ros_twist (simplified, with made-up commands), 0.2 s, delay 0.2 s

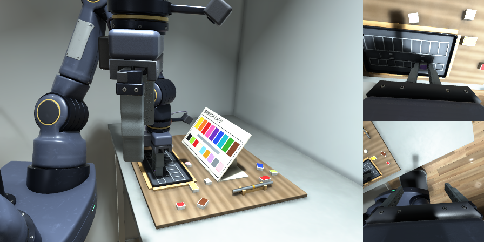R 340 -200 288, 0 0 -100, 0 -100 0, 110. L 333 167 35, -2 -1 -100, 34 -94 0, 25. Base. Camera 385 -518 406, 2 95 -31, 100 -1 4

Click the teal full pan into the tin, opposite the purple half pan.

right_twist: {linear: {x: 0.000, y: 0.000, z: 0.000}, angular: {x: 0.00, y: 0.00, z: 0.00}}
right_gripper: {position: 0.110}
left_twist: {linear: {x: 0.020, y: 0.095, z: 0.066}, angular: {x: 0.00, y: 0.00, z: 0.35}}
left_gripper: {position: 0.030}
cmd_vel: {linear: {x: 0.000, y: 0.000}, angular: {z: 0.00}}
